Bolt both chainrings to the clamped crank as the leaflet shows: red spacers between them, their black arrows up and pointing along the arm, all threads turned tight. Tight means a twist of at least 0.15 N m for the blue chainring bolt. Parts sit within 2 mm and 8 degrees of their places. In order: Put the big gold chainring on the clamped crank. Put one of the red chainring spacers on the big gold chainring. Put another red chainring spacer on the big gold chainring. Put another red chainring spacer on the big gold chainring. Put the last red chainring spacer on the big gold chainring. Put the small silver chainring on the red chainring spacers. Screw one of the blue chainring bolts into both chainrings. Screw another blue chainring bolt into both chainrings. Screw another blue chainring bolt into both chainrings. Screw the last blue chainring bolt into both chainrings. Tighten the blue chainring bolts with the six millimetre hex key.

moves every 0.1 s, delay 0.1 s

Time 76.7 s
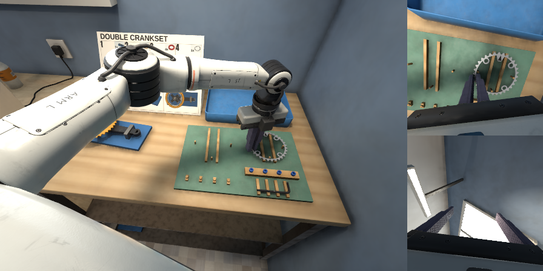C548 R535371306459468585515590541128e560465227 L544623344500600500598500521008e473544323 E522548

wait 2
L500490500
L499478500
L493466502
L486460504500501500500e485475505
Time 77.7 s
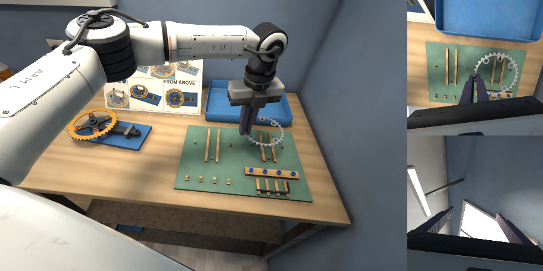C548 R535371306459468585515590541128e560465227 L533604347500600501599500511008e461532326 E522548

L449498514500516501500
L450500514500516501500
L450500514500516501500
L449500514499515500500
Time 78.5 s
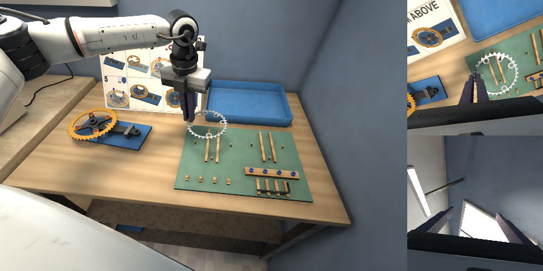C548 R535371306459468585515590541128e560465226 L489602360500600500593500462008e422533324 E522548

L450500514500516500500
L450500514500516501500e472499486
L449500514500516501500e475499486
L450500514500516500500e476501486
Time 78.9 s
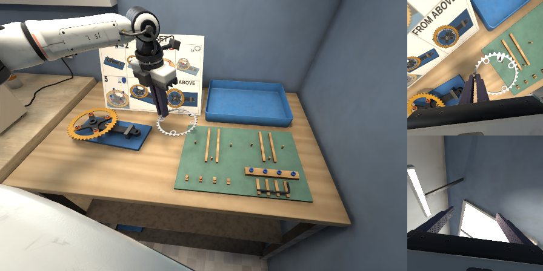C548 R535371306459468585515590541128e560465226 L466602366500600500580500440008e408534318 E522548

L450500514500515500500
L450499514500515501500
L449500514500516501500
L449500514500516500500
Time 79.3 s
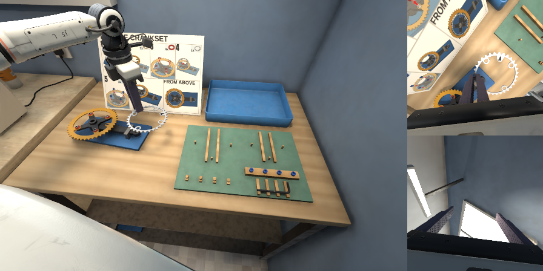C548 R535371306459468585515590541128e560465226 L443602372500600500564500423008e398534312 E522548

L449500514501516500500
L450500514501516501500
L450499514500516501500
L451500514500516501500
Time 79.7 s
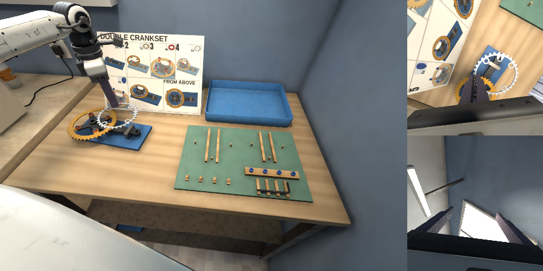C548 R535371306459468585515590541128e560465227 L421602379501600500543500410008e394536308 E522548

L456504513501516500500
L463507511501516501500
L478511507500514501500
L492512503500510501500
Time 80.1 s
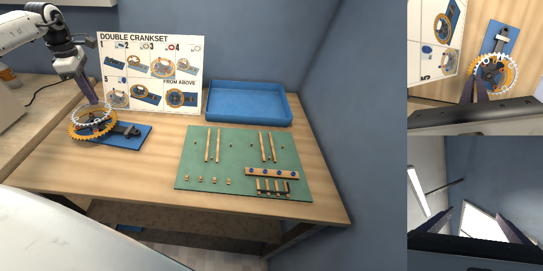C548 R535371306459468585515590541128e560465226 L401604384501600500520500402008e395537309 E522548

L499509501500505501500
L500504500
L500502500
L500502500
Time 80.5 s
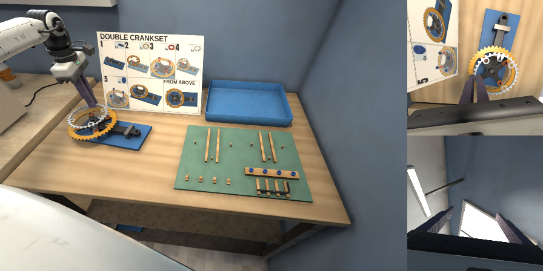C548 R535371306459468585515590541128e560465226 L399607385500600500510500401008e395538310 E522548

hold
hold
hold
L500506500
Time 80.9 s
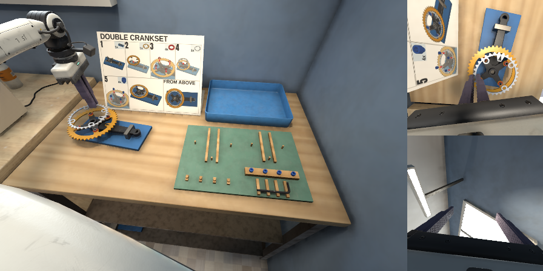C548 R535371306459468585515590541128e560465226 L399608385500600500511500401008e395538310 E522548

L500513501
L500513501
L501510500
L501507500
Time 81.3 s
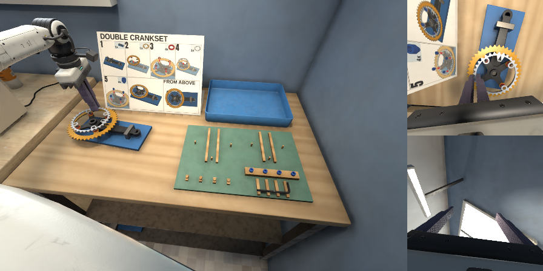C548 R535371306459468585515590541128e560465226 L399613385500600500511500401008e396540310 E522548

L500504500
L500502499
hold
L500501500
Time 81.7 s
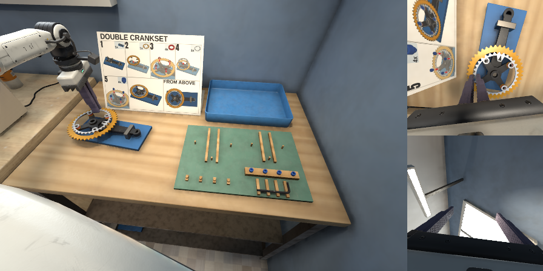C548 R535371306459468585515590541128e560465226 L399614385500600500511500401008e396540310 E522548

L500501502
hold
L501501500
L500500499
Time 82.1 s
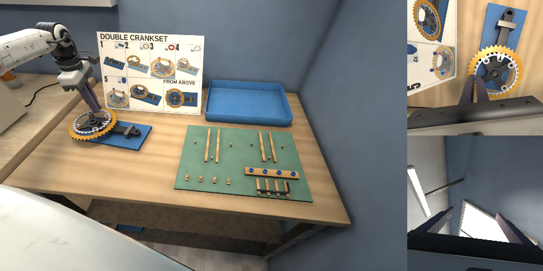C548 R535371306459468585515590541128e560465226 L399614385500600500511500401008e396540311 E522548

L498500499
L499500500
L500501500
hold
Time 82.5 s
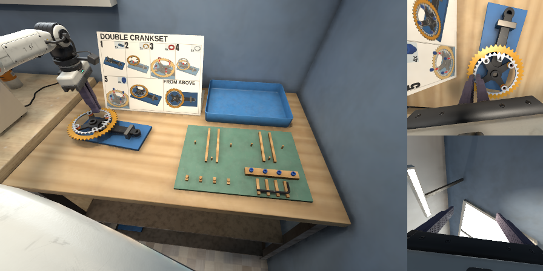C548 R535371306459468585515590541128e560465226 L399615385500600500511500401008e396540310 E522548

L501500500500501500500
L501500500
L500500500
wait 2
L500500500500500500510
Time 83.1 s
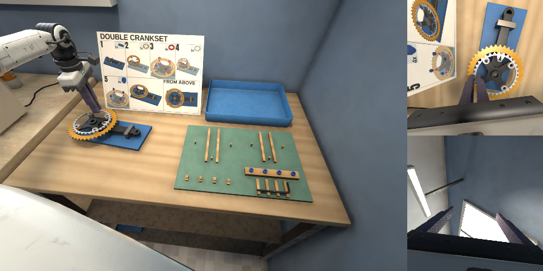C548 R535371306459468585515590541128e560465226 L399615385500600500510500400008e396541310 E522548

L500500500500500500506
hold
hold
hold
hold
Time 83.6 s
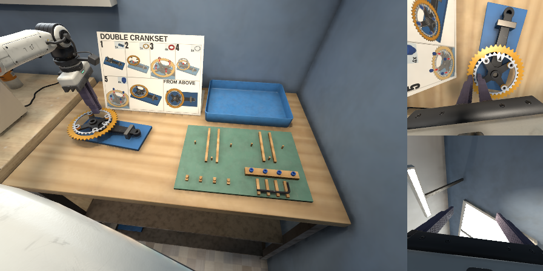C548 R535371306459468585515590541128e560465226 L399615385500600500510500400014e396541310 E522548

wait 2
L500490500e499493499
L503479499500499500500
L512472494500496500500
L523473489500492500500
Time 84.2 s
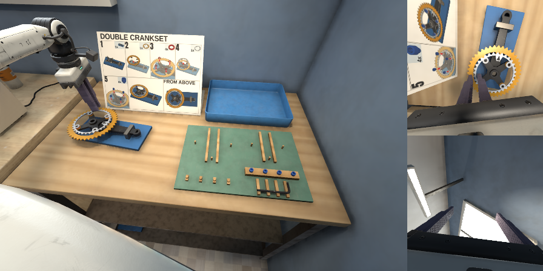C548 R535371306459468585515590541128e560465226 L400610385501600500510500401014e396538310 E522548

L536482484500488500500
L545494480500485500500
L548500479500484500500
L549501478499483499500
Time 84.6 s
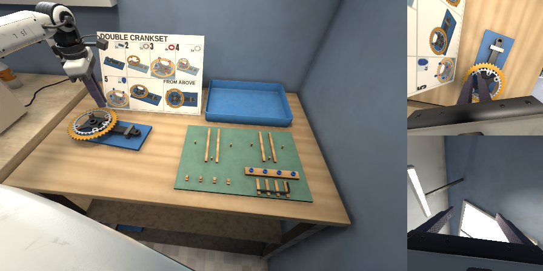C548 R535371306459468585515590541128e560465227 L412602380500600501524501403014e391536306 E522548

L550501477499483499500
L550500478499484499503e506496505
L549500478499484499500
L549500478499484499500
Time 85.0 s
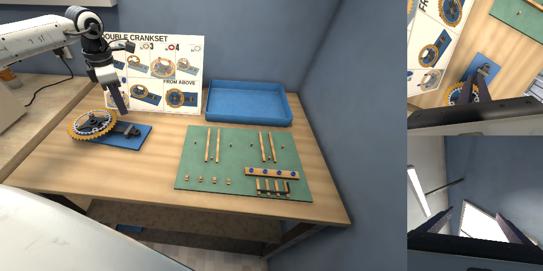C548 R535371306459468585515590541128e560465226 L436603368500600501551501414014e392535307 E522548

L549501478500484499500
L549501478500483499500
L549500478499483499500
L549500479499484500500e524494516
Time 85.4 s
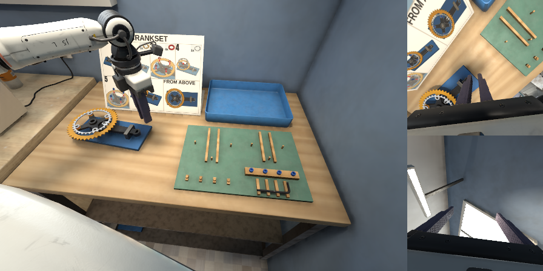C548 R535371306459468585515590541128e560465226 L458603358500600501571501429017e399535312 E522548

L549500479500484500500
L549500478500483499500
L548500478500483499500
L548501478500484500503
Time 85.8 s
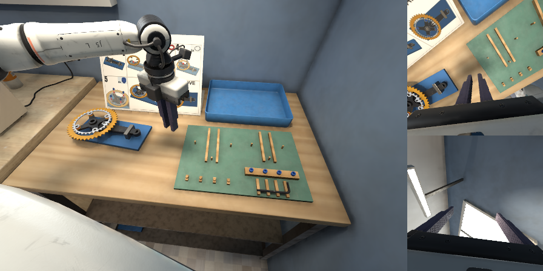C548 R535371306459468585515590541128e560465226 L480603349500600501586501449017e411533320 E522548

L549501478500484500500
L549500478500483499500e540495511
L549499478500483499500e542494509
L549500479500484499500e544497506
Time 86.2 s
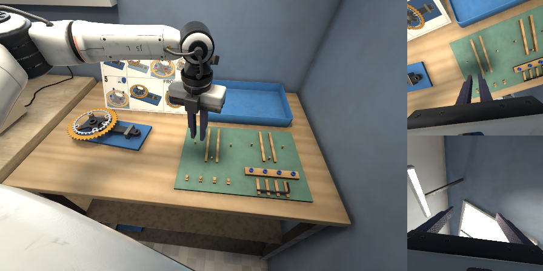C548 R535371306459468585515590541128e560465226 L502603339499600501596501473018e428531326 E522548

L548501478500484499500e545499504
L548501478500484499500e546499501
L548502479500483499500
L545505480500483499500
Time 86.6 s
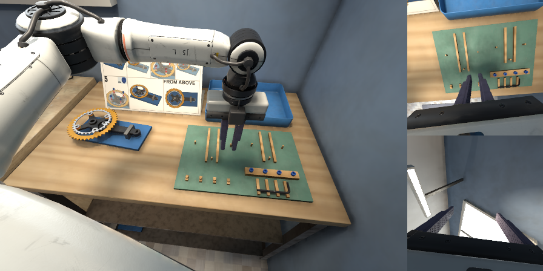C548 R535371306459468585515590541128e560465226 L523603329499600501600501497020e449530327 E522548

L534513485500485499500
L522522491500487499500
L511523495500490499500
L504519498500494499500
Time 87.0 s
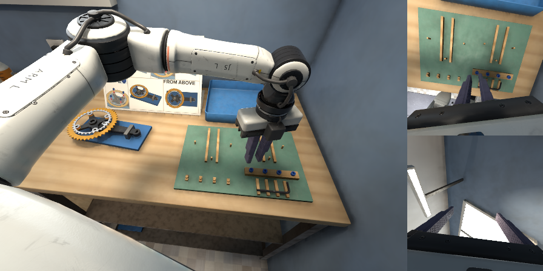C548 R535371306459468585515590541128e560465227 L539609322499600500598501521020e465533325 E522548

L500512500
L500506500500499500500
L500502501
L500501500
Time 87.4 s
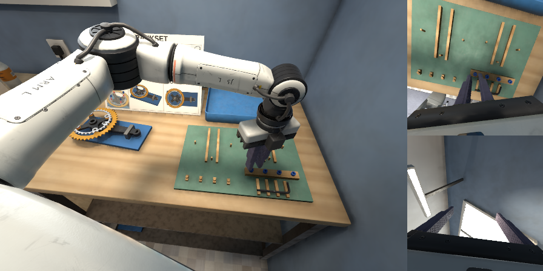C548 R535371306459468585515590541128e560465226 L540615322500600500596500527020e466536325 E522548

L499501500
hold
hold
hold
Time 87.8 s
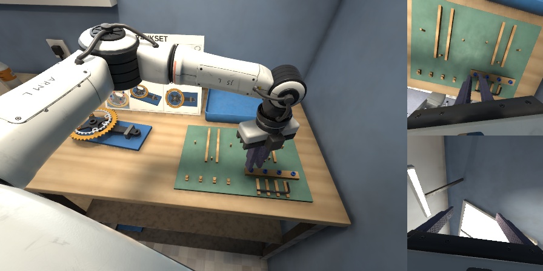C548 R535371306459468585515590541128e560465226 L540615322500600500596500527020e466537325 E522548

L501507501
L501514501
L500515501
L500512501
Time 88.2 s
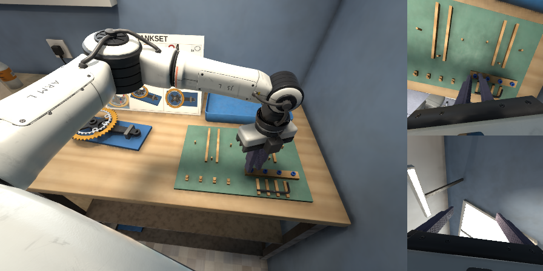C548 R535371306459468585515590541128e560465226 L540619322500600500596500527020e466538325 E522548

L500508500
hold
hold
L500500500500500500487
hold
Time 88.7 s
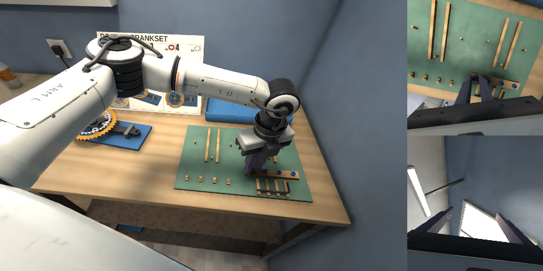C548 R535371306459468585515590541128e560465226 L540622322500600500596500527020e466540325 E522548

hold
hold
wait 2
L500490500
L499479501
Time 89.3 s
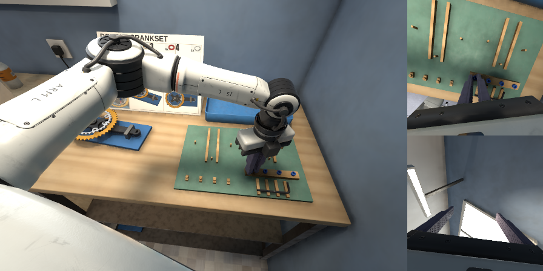C548 R535371306459468585515590541128e560465226 L540622322500600500596500527012e466540325 E522548

L493468503
L486462505500499500500
L476467510500493500500
L467478513499487500500
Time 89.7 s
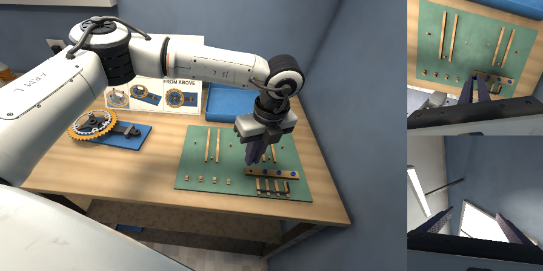C548 R535371306459468585515590541128e560465227 L537609324500600501596500528012e462533326 E522548

L459489516499485500500
L455495518500485501500
L453499519500485501500e457496499
L453500519499484501500e457497496
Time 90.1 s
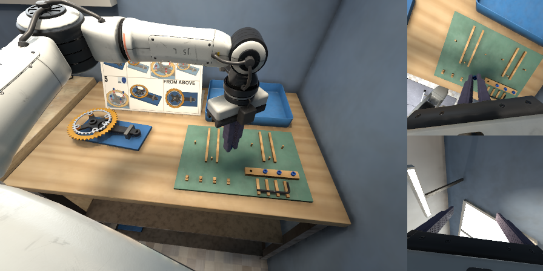C548 R535371306459468585515590541128e560465226 L520602330501600501588499548012e444530327 E522548

L453500519499484500500
L453500519500485500500
L453500519500485501500
L453499519500485501500
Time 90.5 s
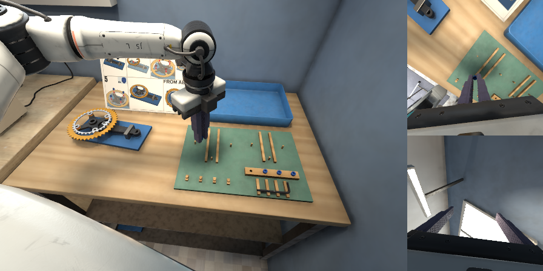C548 R535371306459468585515590541128e560465226 L498602339501600500574499567012e424530324 E522548

L453499519500485501500
L452500519500485501500
L452500520500485501500
L453499520500485500500e473500483
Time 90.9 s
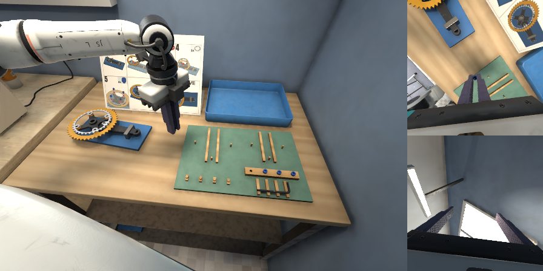C548 R535371306459468585515590541128e560465226 L480602346500600500558500581012e408532318 E522548

L453499519500485500500
L453499519500485501500
L453500519500485501500
L453500519500485501500
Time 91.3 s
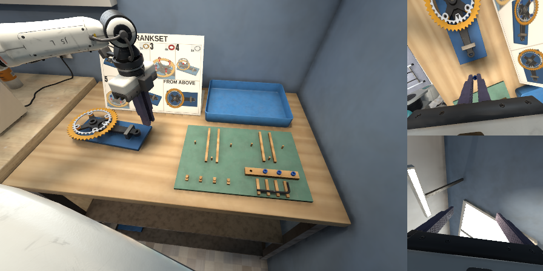C548 R535371306459468585515590541128e560465227 L456602356501600500535500594012e397533310 E522548

L453500519500485500500
L453500519501484500500
L452500519501484501500
L452499520500485501500
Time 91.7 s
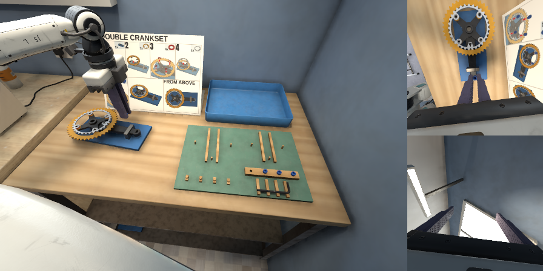C548 R535371306459468585515590541128e560465226 L435602365501600500512500599012e390535304 E522548

L453499520500485501500
L453500519501485501500e499497499
L453500519501485501500
L454499519501485500500
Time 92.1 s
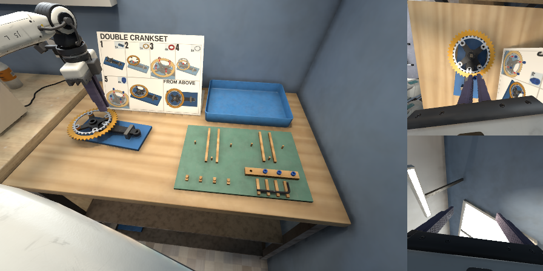C548 R535371306459468585515590541128e560465226 L414602373500600499488501599012e388535303 E522548

L460503517500485501500
L468506514500485501500
L482508508501487501500
L494509503501491501500
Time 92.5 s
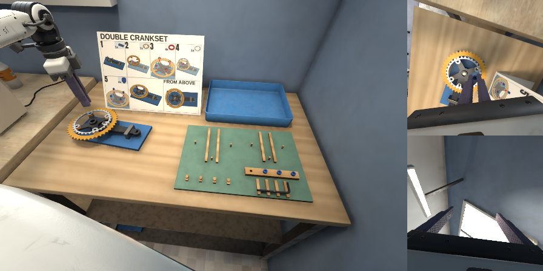C548 R535371306459468585515590541128e560465226 L396603381501600499465501594012e391535306 E522548

L499507501500495501500
L501504500
L501503500
L500502500
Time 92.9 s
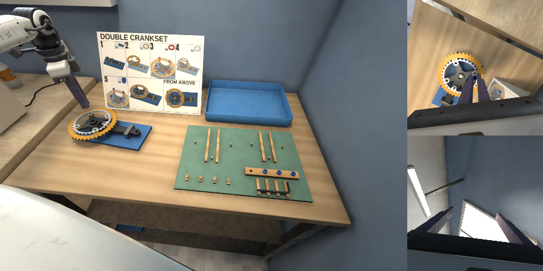C548 R535371306459468585515590541128e560465226 L394606381500600500457500590012e392536307 E522548

hold
hold
L500506499
L500511499
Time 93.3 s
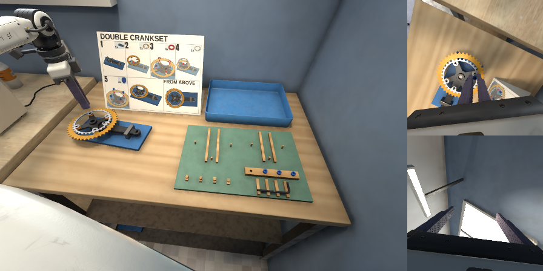C548 R535371306459468585515590541128e560465226 L394606381500600500457500590012e392536307 E522548

L499512499
L500509499
L500506500
L500504500
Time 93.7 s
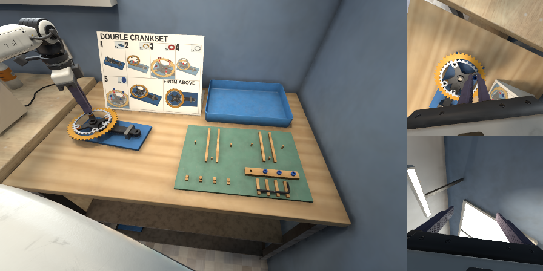C548 R535371306459468585515590541128e560465226 L394611381500600500457500590012e392537306 E522548

L500503500
L500503500
hold
hold
hold
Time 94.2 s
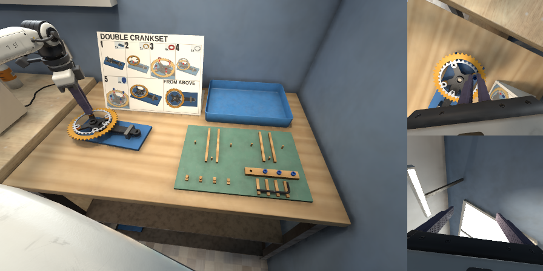C548 R535371306459468585515590541128e560465227 L394612381500600500457500590012e392538307 E522548

L500501500500523500500
L500501500500545500500
L500501500500552500500
L500501501500553500500
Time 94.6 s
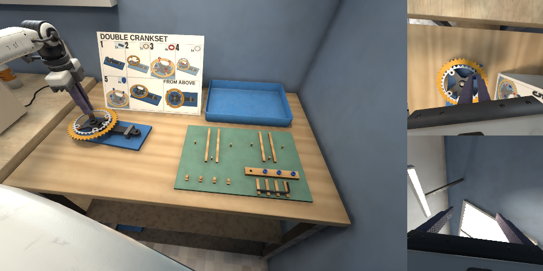C548 R535371306459468585515590541128e560465227 L394612381500600500499500600012e392538306 E522548

L500501501500553500500
L500501501500552500500e500498500
L500501501500552500500
L500501501500553500500
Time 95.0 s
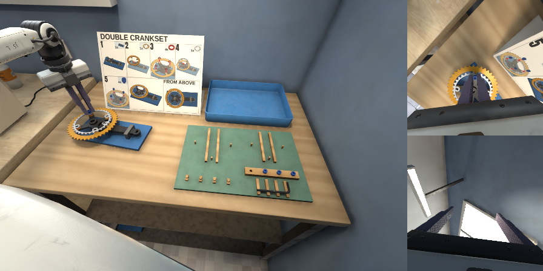C548 R535371306459468585515590541128e560465227 L394612381500600500572500569012e391538306 E522548

L500501501500553500500
L501501502500552500500
L501501502500552499500
L501501502500553499500
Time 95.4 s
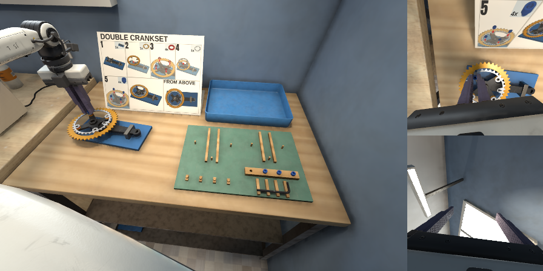C548 R535371306459468585515590541128e560465227 L394612381500600499600500495012e392538307 E522548

L501501502501553500500
L501501502501553500500e499497499
L502501501500553499500
L502501501500553500500
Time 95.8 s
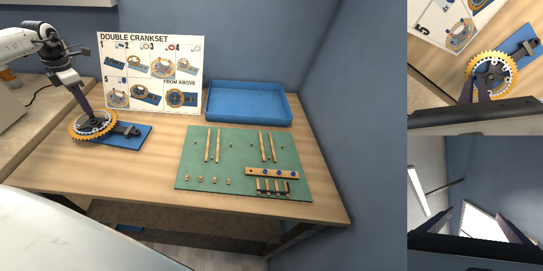C548 R535371306459468585515590541128e560465227 L394612381500600500573500431012e391538306 E522548

L502501501500553500500
L502501501500553499500
L502501501500552499500
L502501501500552500500
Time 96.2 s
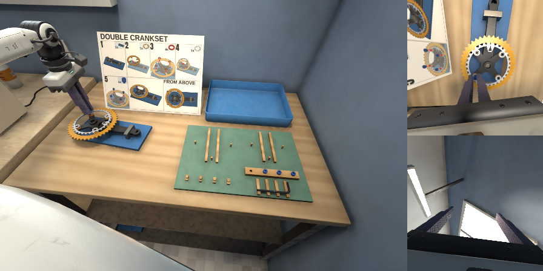C548 R535371306459468585515590541128e560465227 L393612381500600500490500401012e391539306 E522548

L502501500500553500500
L502501500500553500500
L502501500499553500500
L502501500499549500510e502498502
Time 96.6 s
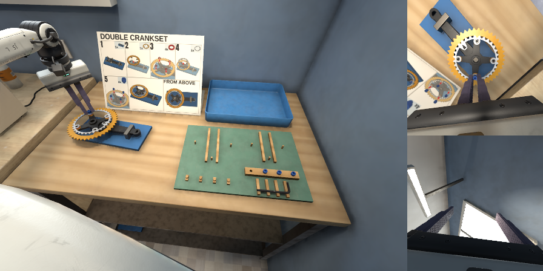C548 R535371306459468585515590541128e560465226 L393612381500600501427500431012e391539306 E522548

L502501500500530500508
L502501500500510500500
hold
L501501500
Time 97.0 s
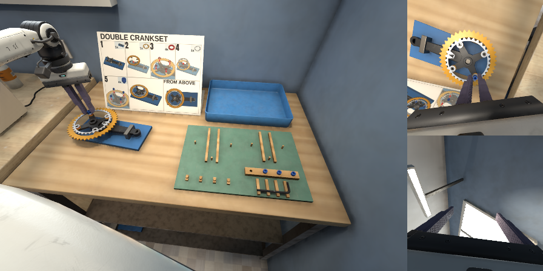C548 R535371306459468585515590541128e560465226 L394613381500600501404500472016e391539306 E522548

hold
L500500500500496500500
L500500500500478500500
L500500500500459500500
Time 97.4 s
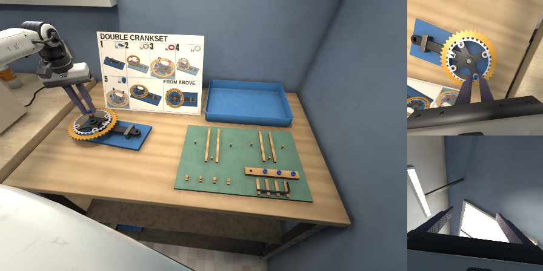C548 R535371306459468585515590541128e560465226 L394613381500600500406500465020e391539306 E522548

L500500500500451499500
L500500500500449499500
L499499500500449500500
L500499500500449500500
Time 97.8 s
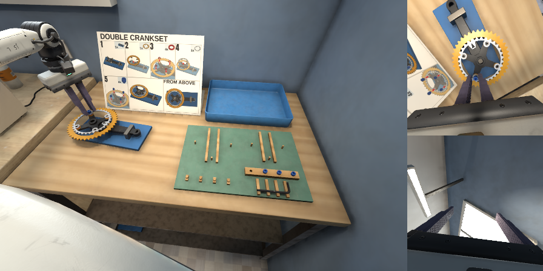C548 R535371306459468585515590541128e560465226 L394613381500600500455500411020e391539306 E522548

L501500500500449500500e500497500
L500500500500449500500
L500499500500449500500
L500500500500449500500
